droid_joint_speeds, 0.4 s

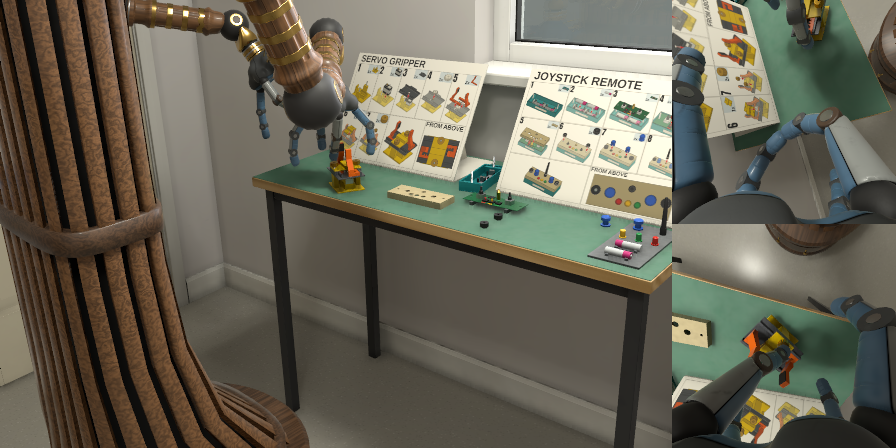R joints 11 20 -55 92 17 -103 -19, 560 46 90, 0 0 -100, 42 91 0, 75, tips 0 0 178, 95 1 179, 0 95 179, -94 0 179. L joints 76 59 -108 95 86 -49 39, 657 286 148, 26 -56 -79, -91 -43 0, 0, tips 0 8 162, 131 0 169, 0 -8 162, -131 0 169. Torso joints 490. Base. Camera -637 -1315 629, 61 70 -37, 74 -67 -6

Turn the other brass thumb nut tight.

[-0.12, -0.05, 0.16, -0.08, -0.08, 0.05, 0.54, 0.62, 0.000, 0.000, 0.000, 0.000, 0.000, 0.000, 0.000, 0.000, 0.000, 0.000, 0.000, 0.000, -0.01, 0.00, 0.01, -0.01, 0.01, 0.00, -0.01, 1.00, 0.000, 0.000, 0.000, 0.000, 0.000, 0.000, 0.000, 0.000, 0.000, 0.000, 0.000, 0.000, -0.001, 0.000, 0.000, 0.000]
